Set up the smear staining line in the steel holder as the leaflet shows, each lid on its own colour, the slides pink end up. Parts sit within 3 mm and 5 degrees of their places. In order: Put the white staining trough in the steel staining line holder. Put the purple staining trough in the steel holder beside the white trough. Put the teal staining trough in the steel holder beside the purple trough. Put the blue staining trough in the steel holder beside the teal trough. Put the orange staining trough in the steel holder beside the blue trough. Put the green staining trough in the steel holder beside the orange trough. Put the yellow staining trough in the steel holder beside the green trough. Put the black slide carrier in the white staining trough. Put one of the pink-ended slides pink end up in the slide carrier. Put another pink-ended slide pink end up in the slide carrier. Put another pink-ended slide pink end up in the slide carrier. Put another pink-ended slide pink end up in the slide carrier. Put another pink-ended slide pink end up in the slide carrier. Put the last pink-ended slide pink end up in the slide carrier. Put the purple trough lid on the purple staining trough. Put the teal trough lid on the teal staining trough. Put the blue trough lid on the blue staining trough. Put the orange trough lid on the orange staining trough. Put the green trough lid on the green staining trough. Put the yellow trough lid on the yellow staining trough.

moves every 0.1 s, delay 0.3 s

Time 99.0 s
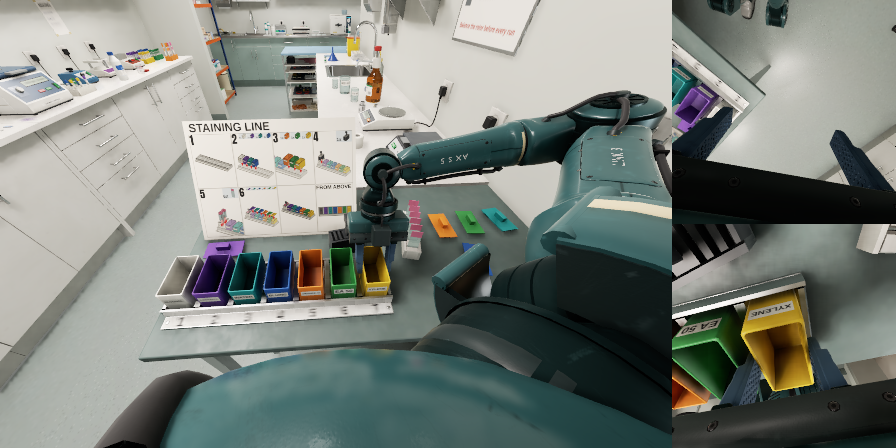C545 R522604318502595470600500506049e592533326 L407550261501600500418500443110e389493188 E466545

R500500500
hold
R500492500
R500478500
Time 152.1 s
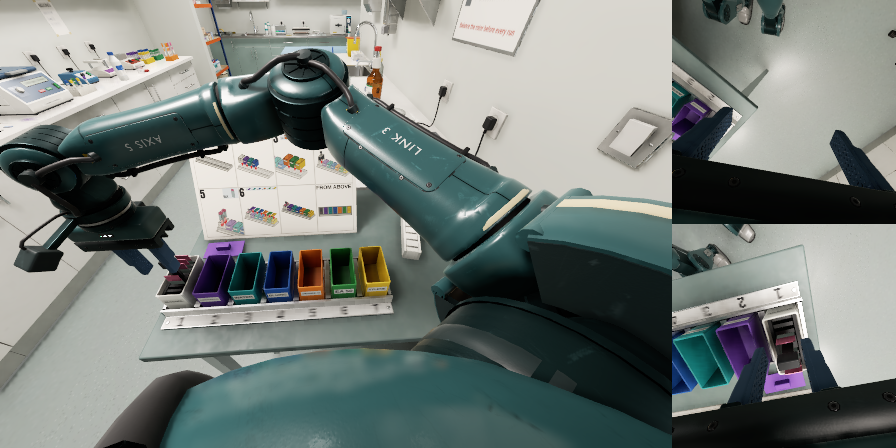C545 R422585309502600500400502494038e494521321 L410551249501600500418501443110e388498178 E466545

R552498514499503500500e548489524
R553505514499503499500
R554506514499503499500
R555506514500503499500
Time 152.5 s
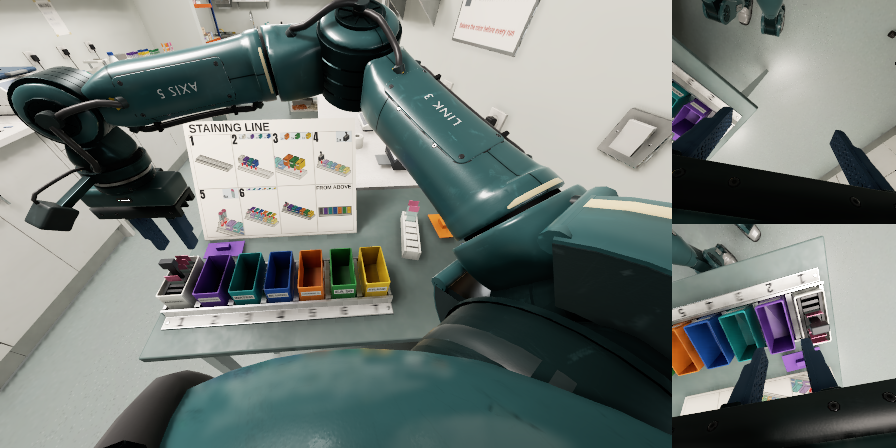C545 R437574313501600500400501497038e506512327 L410551249501600500418501443110e388498178 E466545

R555507514500503500500
R554507515499503499500e553502509
R553506517499503499500
R553506518
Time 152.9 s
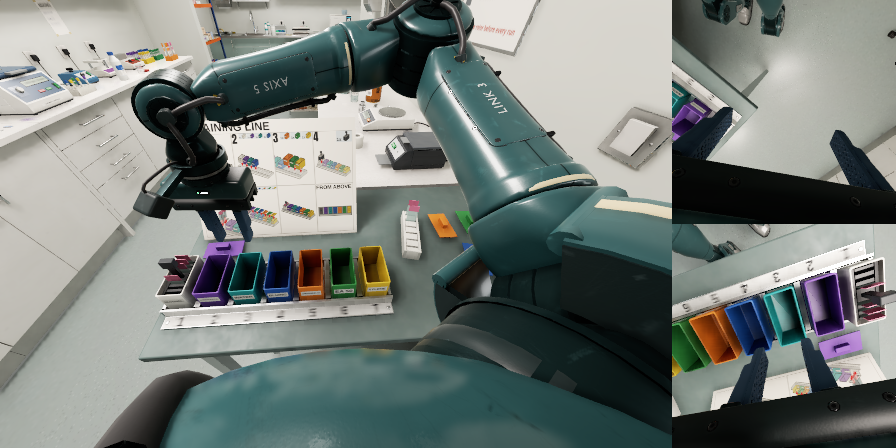C545 R459576318501600500400501501038e527510335 L410551249501600500418501443110e388498178 E466545

R552506519500502500500
R552506521500503499500
R551505521499503499500e554512490
R551506522499503499500
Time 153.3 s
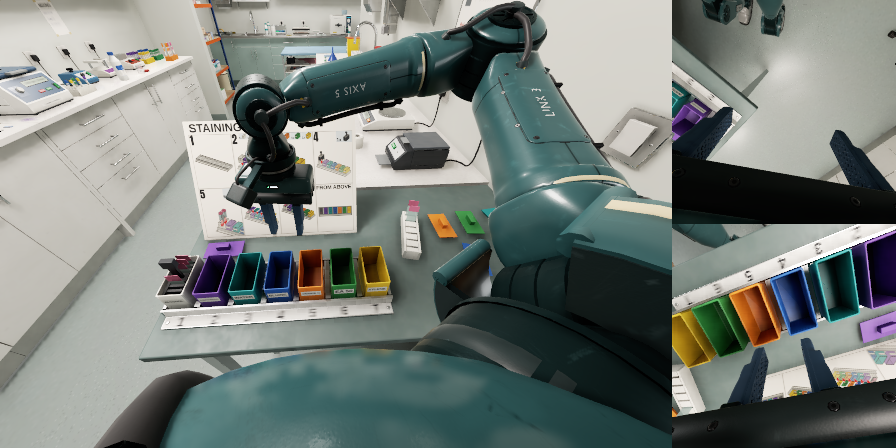C545 R481579325501600499400501504038e550513338 L410551249501600500418501443110e388498178 E466545

R550505523500503500500
R549505525500503499500
R549505526500503499500
R548506527500503499500
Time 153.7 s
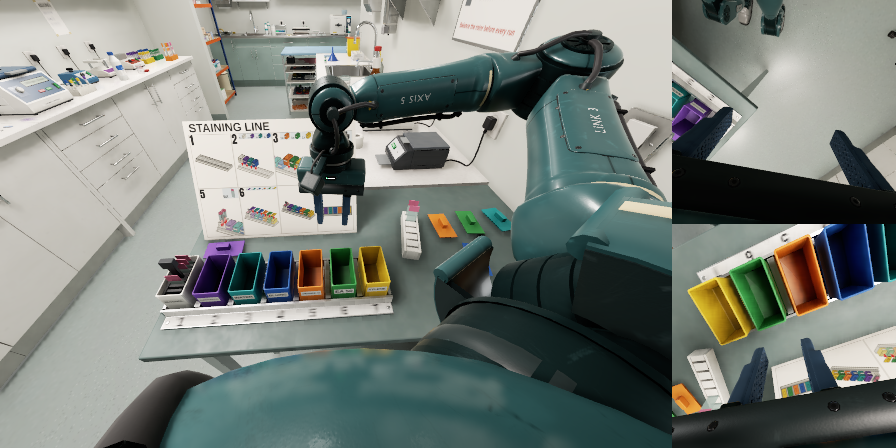C545 R502581333501600498400501509038e574519334 L410551249501600500418501443110e388498178 E466545

R548506527500503500500
R548505528500503499500
R548505528500503499500
R545505527500502499500
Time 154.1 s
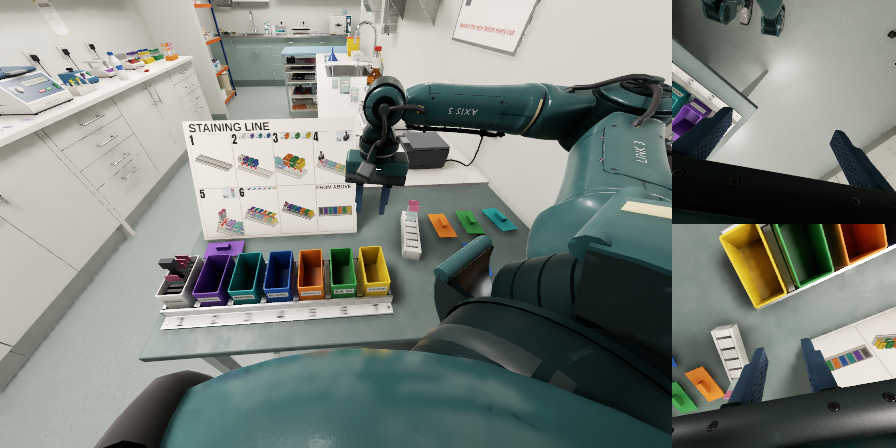C545 R523583344501600497401501513038e592528326 L410551249501600500418501443110e388498178 E466545

R543506526500502500500
R537507523500502499500
R531508519500502499500
R521510513
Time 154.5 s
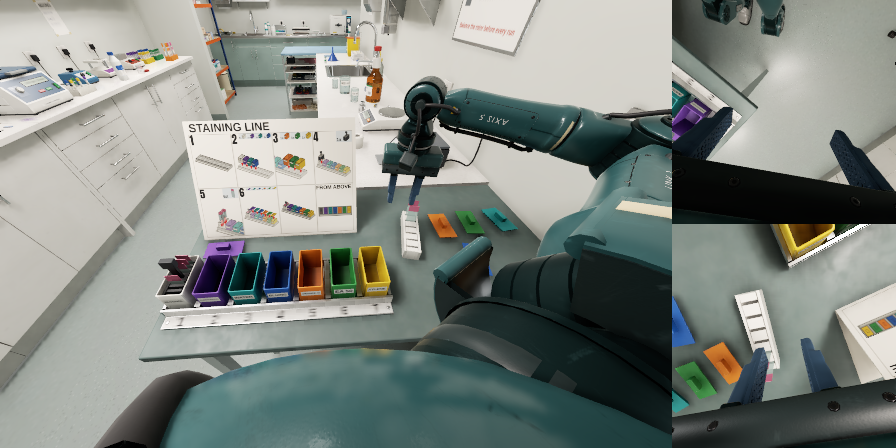C545 R542585355501600496401501516038e603536316 L410551249501600500418501443110e388498178 E466545

R512511507
R505508503
hold
hold
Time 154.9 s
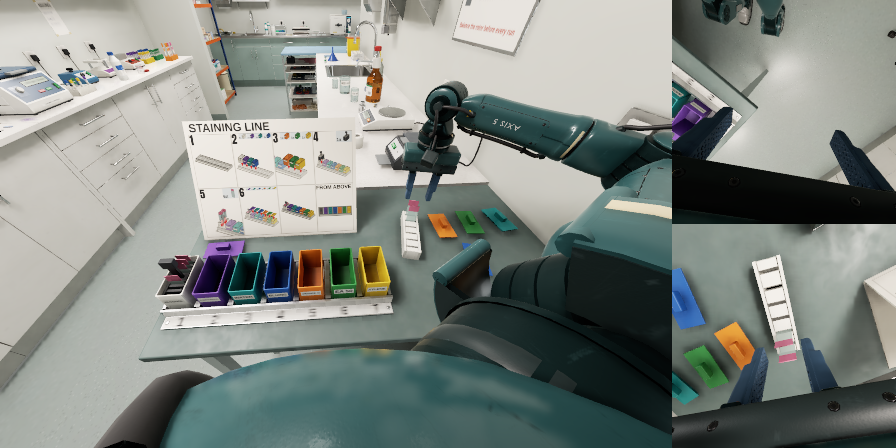C545 R554589361501600496402502518038e606539312 L410551249501600500418500443110e388498178 E466545

R500500500
R500501500
R500507501
R499513501500501501500
R499518501
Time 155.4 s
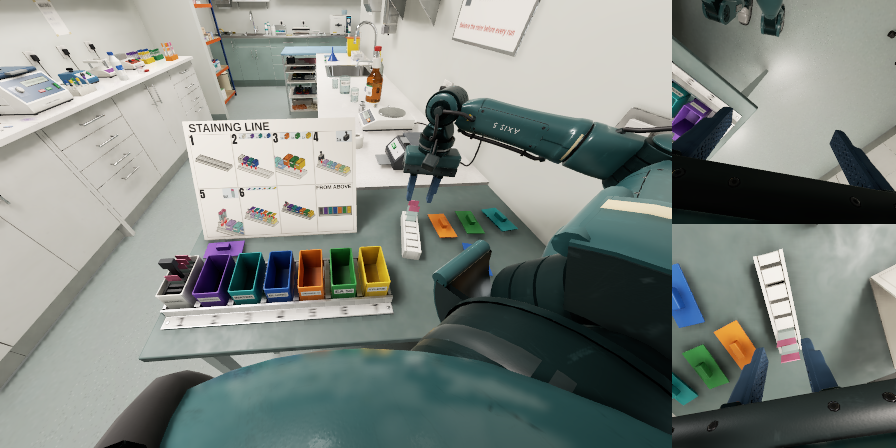C545 R554591362501600496402502519038e607540312 L410551249501600500418500443110e388498178 E466545

R500518500
R500516500
R500512500
R500507500
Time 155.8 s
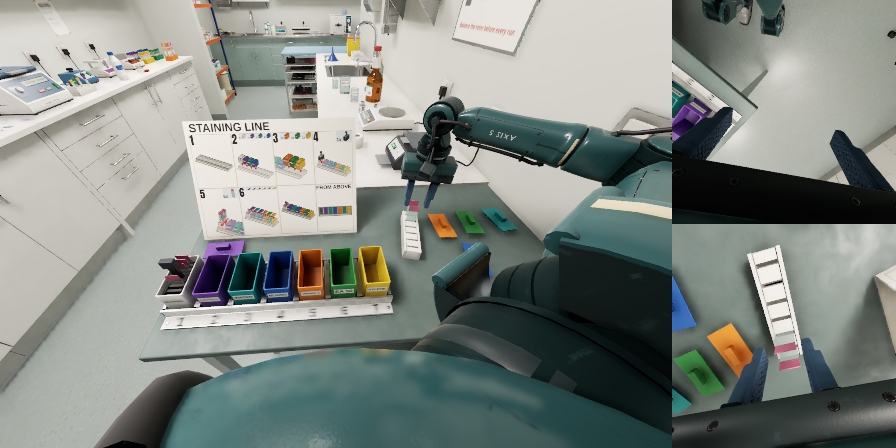C545 R554596362500600496402501519038e607540312 L410551249501600500418500443110e388498178 E466545

hold
hold
hold
hold
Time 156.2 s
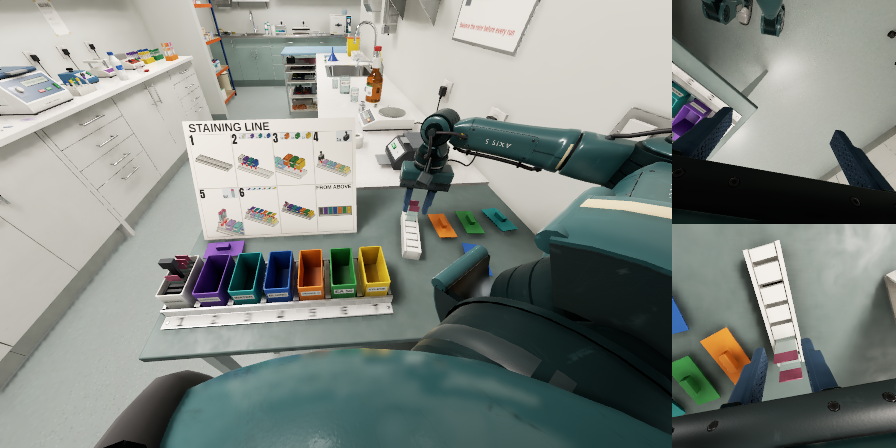C545 R554601362500600496402501519038e607540312 L410551249501600500418500443110e388498178 E466545

R499500500
hold
R499500500
hold
hold
hold
R500500500500500500484
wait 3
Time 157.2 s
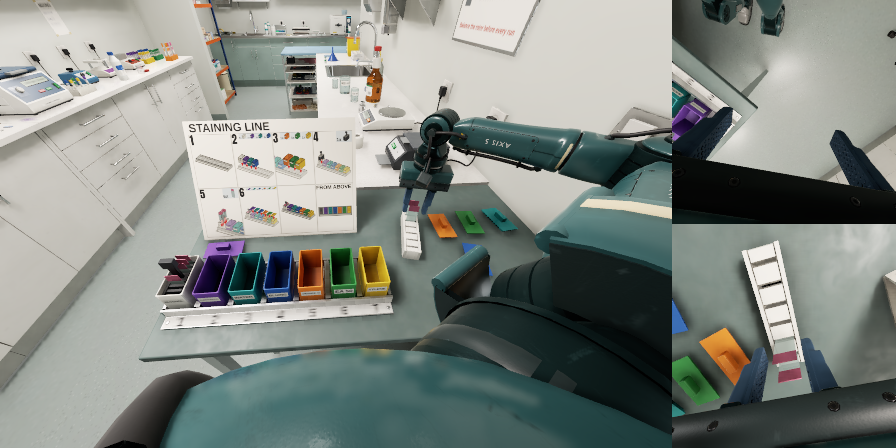C545 R554600362500600496402501519038e607540312 L410551249501600500418500443110e388498178 E466545

R500492500
R500478500
R496465497
R489457492500499500500
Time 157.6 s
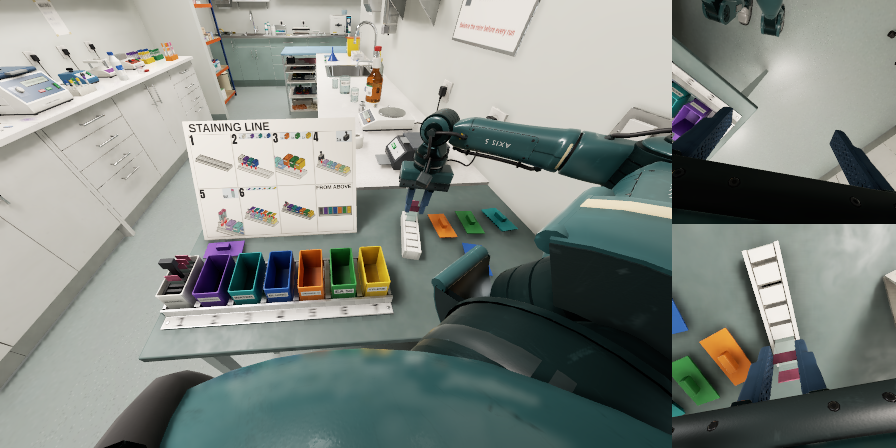C545 R554601362500600496402501519025e607540312 L410551249501600500418500443110e388498178 E466545

R477460486500498500500
R465472478500498500500
R456485473500497500500
R453492471500497500500
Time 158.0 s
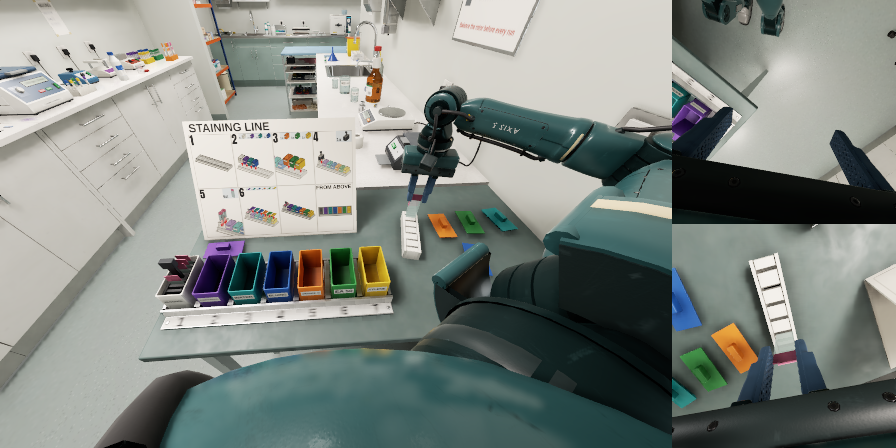C545 R552588361500600497402501519025e606539312 L410551249501600500418500443110e388498178 E466545

R452495470500497500500
R452496470500497500500e474481522
R452496470
R451495471500498501500
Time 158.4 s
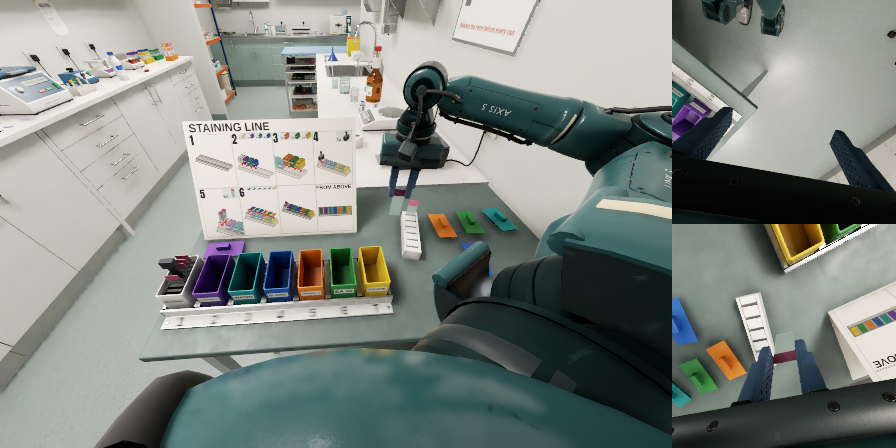C545 R535579351500600498401501515025e601535319 L410551249501600500418500443110e388498178 E466545

R450495472500497501500
R450495473500497501500
R449495475500497501500e451479519
R449496476499497501500e448479515
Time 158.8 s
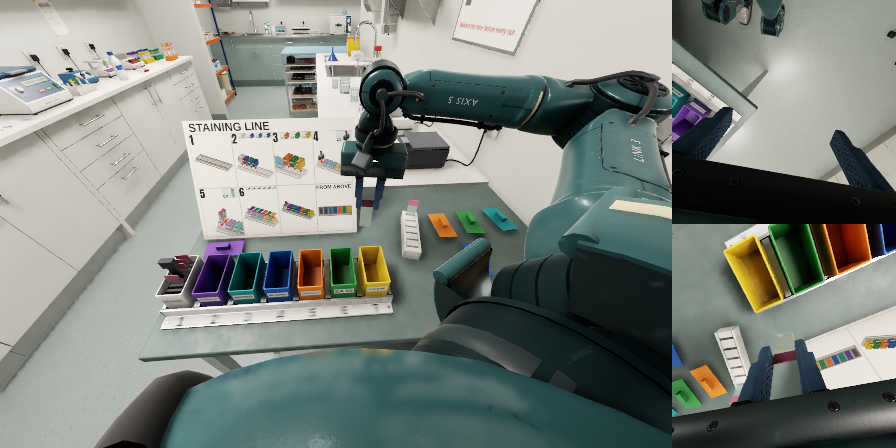C545 R515577339501600498401501512025e589527328 L410551249501600500418500443110e388498178 E466545

R449495477500497500500
R448495478500497500500
R448495479500497501500
R448495481500497501500
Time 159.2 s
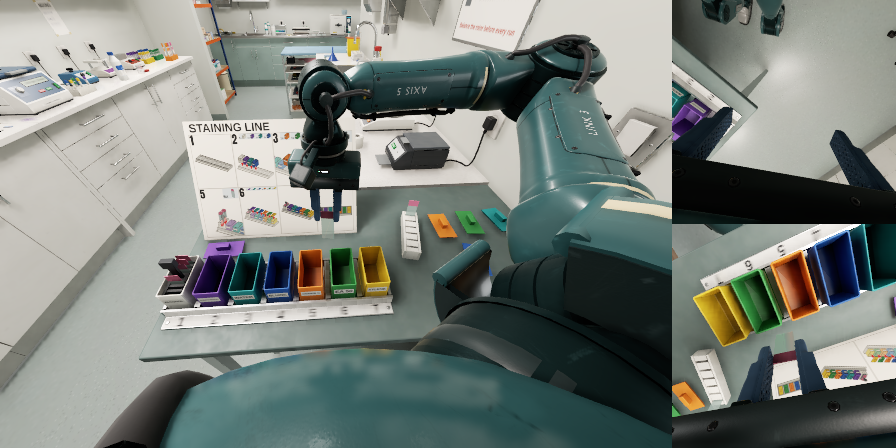C545 R494575328500600498400501507025e568519336 L410551250500600500418500443110e388498178 E466545

R447495482500497501500e444491496
R446495483500497501500e446492492
R446495483501497501500e446494488
R446495484501497501500e447497485
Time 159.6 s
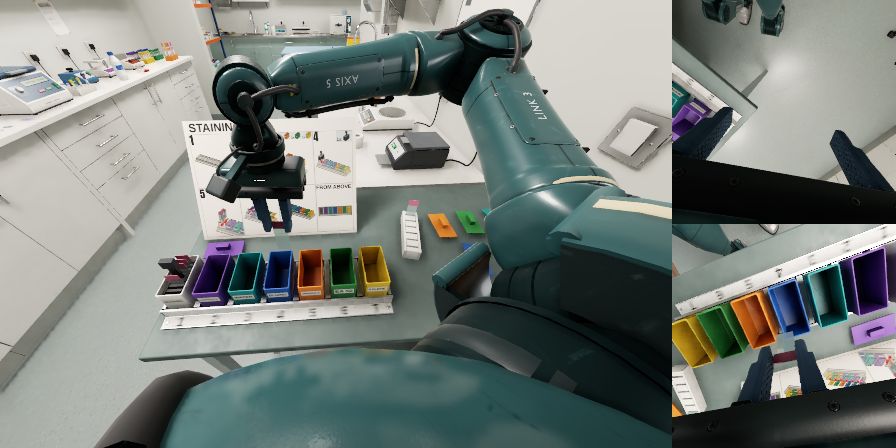C545 R473573320501600499400501503025e544514339 L410551249500600500418500443110e388498178 E466545

R446495485501497501500e449498481
R446495486
R448499486500498501500
R450506487500497501500
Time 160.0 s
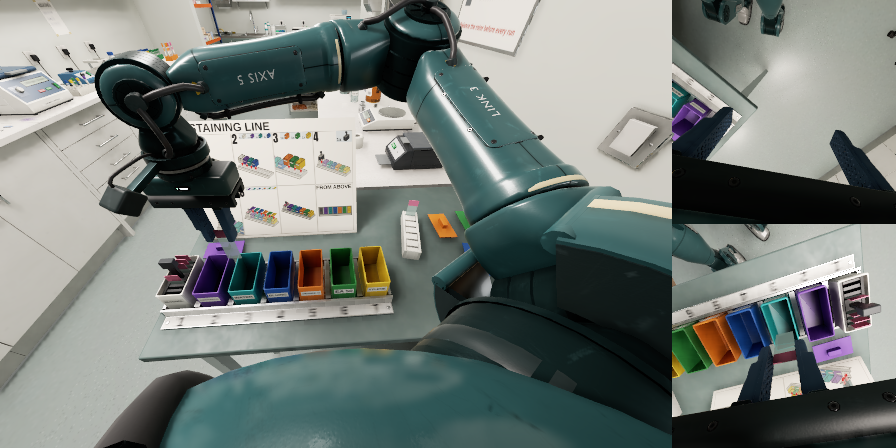C545 R450571313501600499400501499025e521511334 L410551249501600500418500443110e388498178 E466545

R460516490
R476526495
R490528500501499501500
R498525502
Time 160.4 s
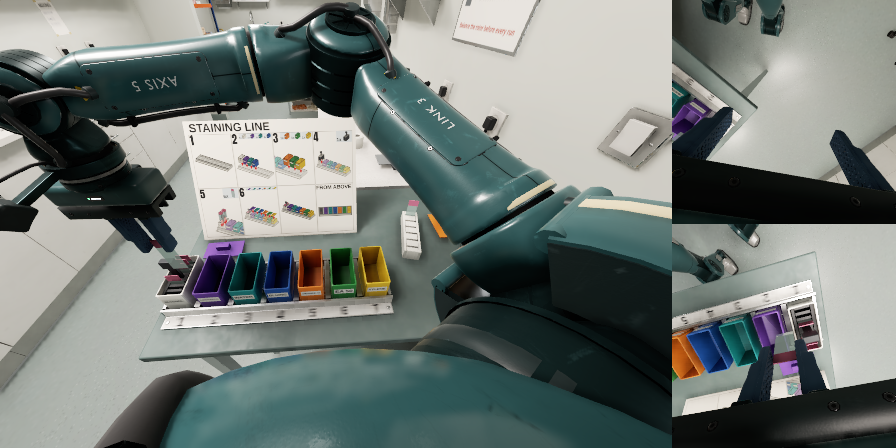C545 R428571307500600499400500496025e501514324 L410551249501600500418500443110e388498178 E466545

R500516500
R500507500
hold
hold
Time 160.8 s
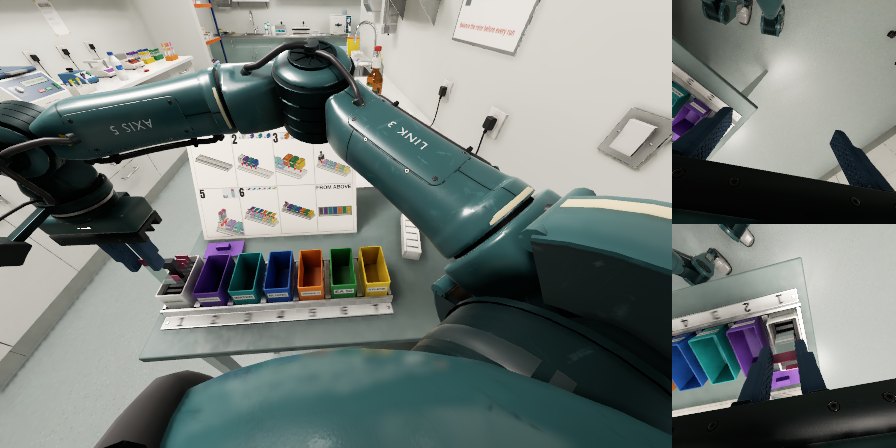C545 R422581305500600500400500494025e494520321 L410551249501600500418500443110e388498178 E466545

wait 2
R500502502
R500505503500501499500
R500509503
R499511501
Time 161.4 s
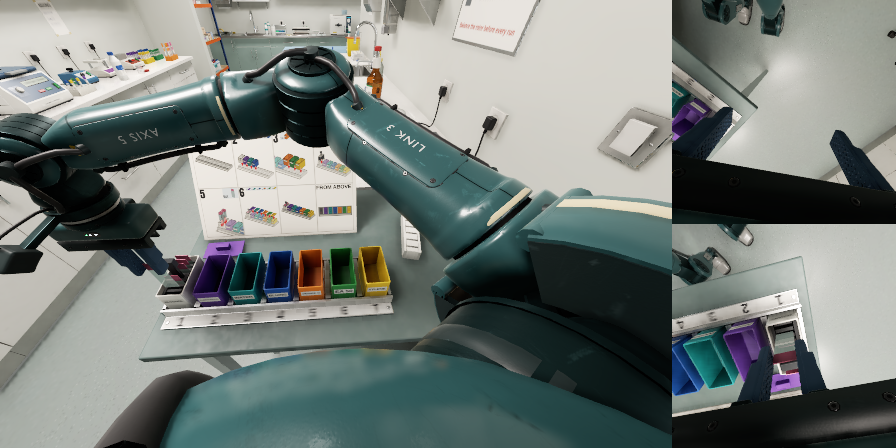C545 R422583305500600500400500494025e494520322 L410551249501600500418500443110e388498178 E466545

R499512500
R500513500
R500514500
R500513500
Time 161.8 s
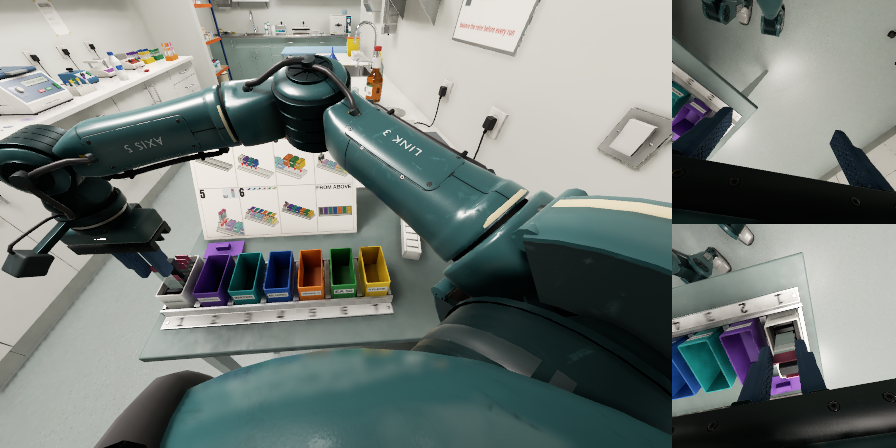C545 R422587306501600500400501495025e494522322 L410551249501600500418500443110e388498178 E466545

R500513500
R500513500
R500513500
R500511500
